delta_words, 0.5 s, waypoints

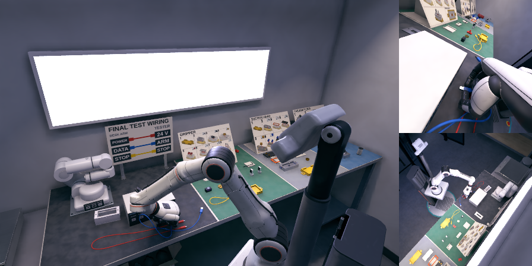R -152 920 865, -10 98 18, 89 0 46, 2, tips 25 49 153, 26 84 155, 9 61 99, -14 57 88, -30 57 79. Base. Camera 921, 1 42 91, 100 -2 0

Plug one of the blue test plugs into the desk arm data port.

R right 15 up 17 near 16 ccw 10 open 5t500497501i499504501m500500505r499500505l500499505 B500500500
